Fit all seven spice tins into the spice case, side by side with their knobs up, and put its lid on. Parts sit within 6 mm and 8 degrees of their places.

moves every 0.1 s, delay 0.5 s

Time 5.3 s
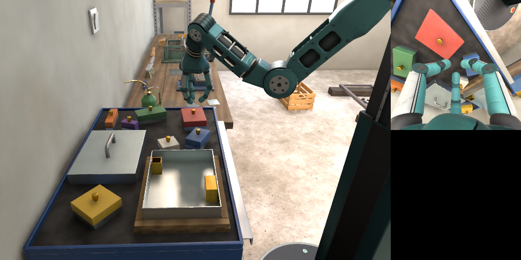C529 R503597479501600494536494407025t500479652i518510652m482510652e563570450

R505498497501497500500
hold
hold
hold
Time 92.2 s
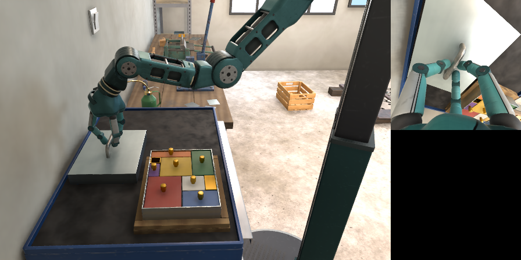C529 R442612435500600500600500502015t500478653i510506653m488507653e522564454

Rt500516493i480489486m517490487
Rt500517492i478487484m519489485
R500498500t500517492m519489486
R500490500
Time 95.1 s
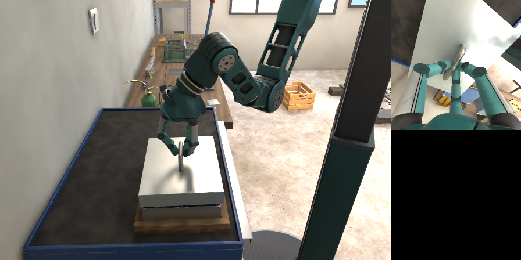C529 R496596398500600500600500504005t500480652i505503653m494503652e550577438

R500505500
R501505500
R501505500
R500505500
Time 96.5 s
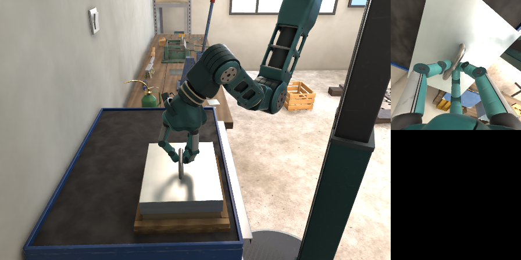C529 R496601398498600501600502504005t500481652i505503653m494503652e553578440

Ri501501500m498501500
R500499501
R501494501
R501488500
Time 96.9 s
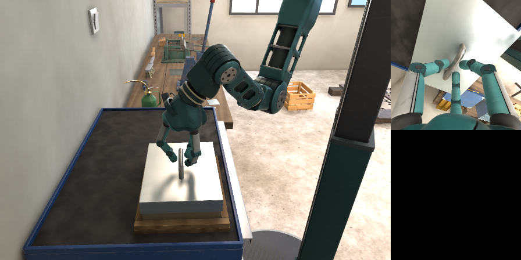C529 R496601398497600501600503504030t500474652i518511652m481511652e553578440

R500478500
R500470500
R500466500
R500467500
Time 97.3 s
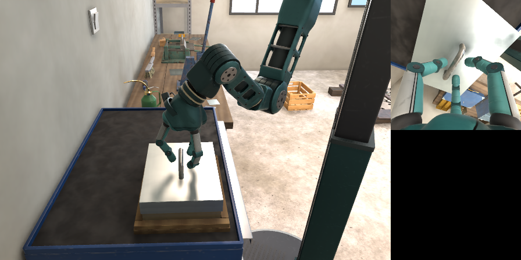C529 R496601398497600501600503504040t500472652i525514652m476514652e553578440

R500474500
R500482500
R500491500
hold
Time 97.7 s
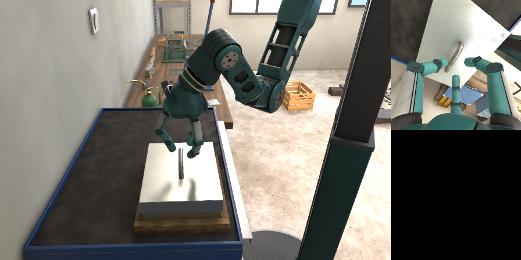C529 R496592398497600501600503504040t500472652i525514652m475514652e550576437

hold
hold
hold
hold
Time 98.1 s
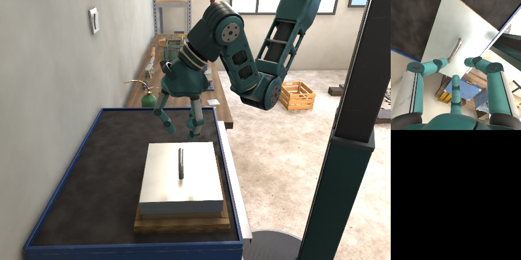C529 R496580398497600501600503504040t500472652i525514652m475514652e545571432

hold
hold
hold
hold
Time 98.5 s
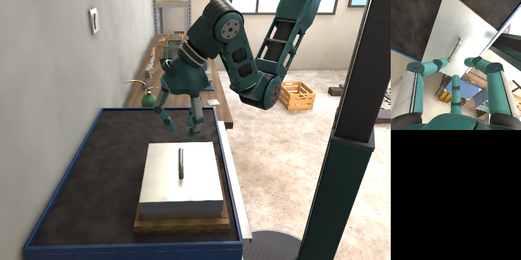C529 R496580398497600501600503504040t500472652i525514652m475514652e545571432

hold
hold
hold
hold
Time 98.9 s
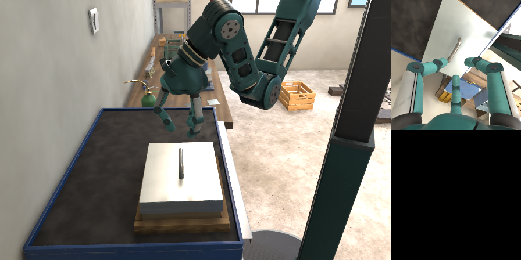C529 R496580398497600501600502504040t500472652i525514652m475514652e545571432

done
